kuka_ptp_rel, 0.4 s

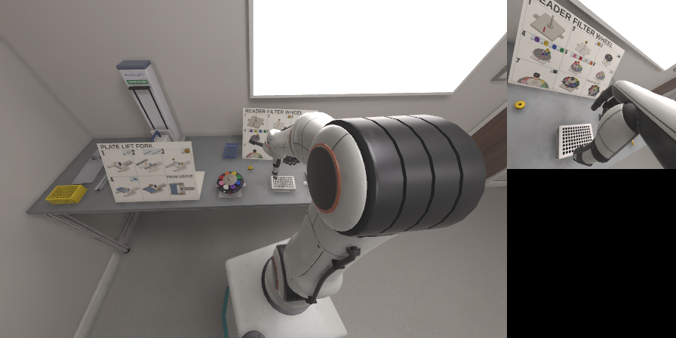R joints 13 -4 136 -65 32 78, 500 -173 144, 2 -2 -100, 62 -78 2, 68, tips 22 3 177, 22 122 178, 9 62 105, -14 57 94, -30 56 85. Torso joints 503. Base. Camera 15 132 767, 62 -20 -76, -31 -95 0

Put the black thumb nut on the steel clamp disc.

PTP_REL {A1 13.16, A2 -1.18, A3 -6.24, A4 21.44, A5 -4.36, A6 -32.29}
GRIP(43.8)
SET_thumb({thumb_x 0.1, thumb_y 12.0, thumb_z 0.5})
SET_index({index_x 0.0, index_y -14.5, index_z 0.1})
